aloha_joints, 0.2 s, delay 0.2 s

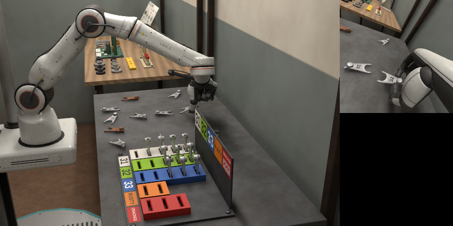R joints 12 36 83 -108 -80 106, 676 45 38, -10 17 -98, 42 90 11, 8, tips 24 44 154, 26 84 157, 9 64 89, -15 60 80, -31 60 72. Torso joints 391. Base. Camera 291 -1461 665, 17 91 -38, 98 -20 -2
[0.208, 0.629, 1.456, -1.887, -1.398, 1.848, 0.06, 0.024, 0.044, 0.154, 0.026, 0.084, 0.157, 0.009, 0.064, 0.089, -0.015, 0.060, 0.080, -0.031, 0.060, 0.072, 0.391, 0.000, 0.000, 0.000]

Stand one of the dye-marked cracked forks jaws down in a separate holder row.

[0.341, 0.352, 1.768, -1.769, -1.287, 1.294, 0.00, 0.026, 0.055, 0.150, 0.027, 0.073, 0.151, 0.009, 0.064, 0.089, -0.015, 0.061, 0.080, -0.030, 0.059, 0.073, 0.391, 0.000, 0.000, 0.000]
